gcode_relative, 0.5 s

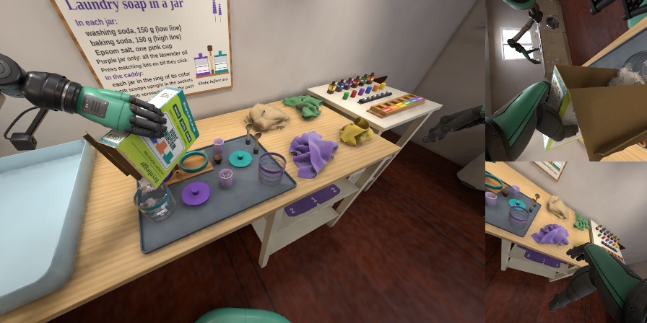R 394 -390 284, 0 0 -100, 97 25 0, 96, tips 15 -12 123, 21 106 124, 4 106 125, -13 107 122, -28 104 102. L 493 257 260, 68 -27 -68, 40 92 2, 49, tips 16 -13 124, 21 -77 125, 5 -77 125, -12 -76 122, -27 -76 109. Base. Head 3 37. Camera 138 6 498, 72 4 -70, 5 -100 0

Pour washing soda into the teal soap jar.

T2 G91 G1 X1.6 Y-2.6 Z0.2 A0.0 B0.0 C0.0 S33.6
T2 M100 (ring) 0.5 0.1 -1.4
T2 M100 (little) -1.5 0.0 0.0
M100 (base) -0.5 0.1 -0.1
